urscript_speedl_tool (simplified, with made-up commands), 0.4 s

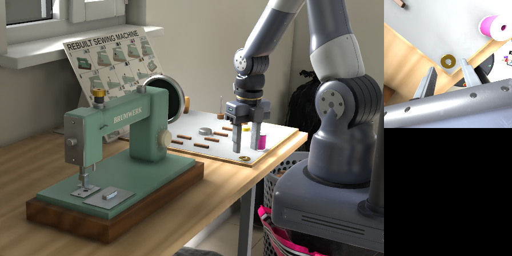R 159 512 1519, 0 100 0, 84 0 54, 46. Base. Camera 558, 1 29 96, 100 -4 0

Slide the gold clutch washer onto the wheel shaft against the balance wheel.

speedl(in_tool([0.002, 0.002, 0.051, 0.00, 0.00, 0.00]), a=5)
rq_move(148)
set_base([0.000, 0.000, 0.000])
